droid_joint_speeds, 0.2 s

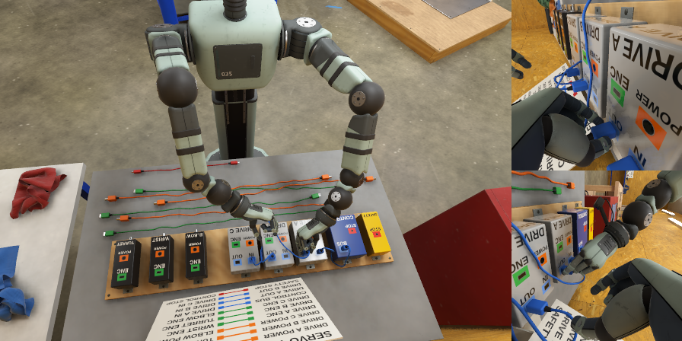R joints 113 -11 0 79 -44 14 -88, 615 38 995, 66 18 -73, -11 98 15, 21, tips 13 16 104, 13 62 105, 5 36 62, -8 34 56. L joints 96 25 24 69 -25 -9 -123, 656 170 909, 68 1 -74, -1 100 0, 5, tips 8 -31 102, 12 -59 106, 6 -38 53, -8 -36 47. Torso joints 815. Base. Camera 830 -55 1778, -48 10 -87, 13 99 4

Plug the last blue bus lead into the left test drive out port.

[0.02, 0.00, 0.00, 0.04, -0.01, 0.02, -0.02, 0.75, 0.000, 0.000, 0.000, 0.000, 0.000, 0.000, 0.000, 0.000, 0.000, 0.000, 0.000, 0.000, 0.08, 0.00, -0.01, 0.09, 0.03, 0.04, 0.00, 0.94, -0.001, 0.008, -0.003, -0.001, -0.008, 0.001, 0.000, 0.000, 0.000, 0.000, 0.000, 0.000, 0.001, 0.000, 0.000, 0.00]
